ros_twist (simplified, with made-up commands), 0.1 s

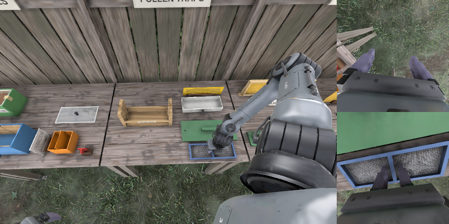R 107 -413 19, 0 0 -100, -84 -54 0, 30. L 546 262 173, 0 0 -100, 0 100 0, 94. Head -59 59. Camera 195 -58 889, 26 -44 -86, -86 -51 0

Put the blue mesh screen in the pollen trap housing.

right_twist: {linear: {x: -0.002, y: -0.001, z: -0.004}, angular: {x: 0.00, y: 0.00, z: 0.00}}
right_gripper: {position: 0.030}
left_twist: {linear: {x: 0.000, y: 0.000, z: 0.000}, angular: {x: 0.00, y: 0.00, z: 0.00}}
left_gripper: {position: 0.094}
head: {pan: 0.00, tilt: 0.00}
